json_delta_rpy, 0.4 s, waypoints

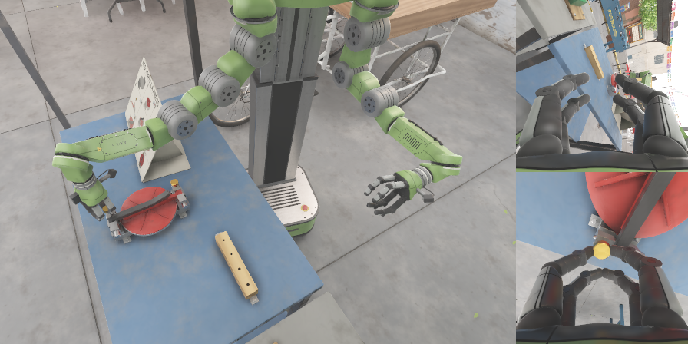R 349 -761 901, 5 -6 -100, 77 64 0, 18, tips 18 -17 146, 18 17 146, -18 5 141, -18 -5 141. L 575 57 1011, 15 -95 -28, -30 -31 90, 36, tips 18 26 147, 18 -26 147, -18 -26 147, -18 26 147. Base. Camera 949 -434 1768, -59 19 -79, 26 97 4

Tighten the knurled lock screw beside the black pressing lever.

{"right": {"position": {"x": -15.9, "y": -3.4, "z": 0.6}, "rotation": {"roll": 0.0, "pitch": 0.0, "yaw": -55.1}, "grip": 0.02, "thumb": {"thumb_x": 0.1, "thumb_y": 27.0, "thumb_z": -14.2}, "index": {"index_x": 0.0, "index_y": -38.6, "index_z": -23.0}, "middle": {"middle_x": 0.0, "middle_y": -23.7, "middle_z": -14.7}, "ring": {"ring_x": 0.0, "ring_y": 23.8, "ring_z": -14.7}}, "left": {"position": {"x": 0.2, "y": 0.0, "z": -0.1}, "thumb": {"thumb_x": 0.0, "thumb_y": -0.1, "thumb_z": 0.1}, "index": {"index_x": 0.0, "index_y": 0.4, "index_z": 0.2}, "middle": {"middle_x": 0.0, "middle_y": -0.7, "middle_z": 0.1}, "ring": {"ring_x": 0.0, "ring_y": 0.8, "ring_z": 0.1}}, "base": {"forward": 0.2, "left": 0.0, "turn_left": 0.0}}
